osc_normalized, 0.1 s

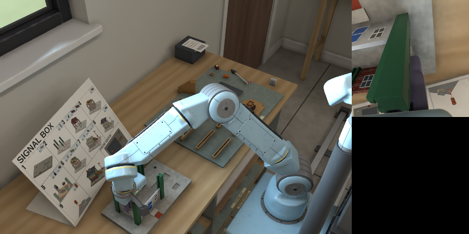R 430 420 79, 1 -1 -100, 0 100 -1, 4. Base. Camera -74 863 1062, 43 -60 -68, -82 -58 0

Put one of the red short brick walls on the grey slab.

[0.001, 0.001, -0.003, 0.001, 0.000, -0.007, 0.48, 0.000, 0.000, 0.000]
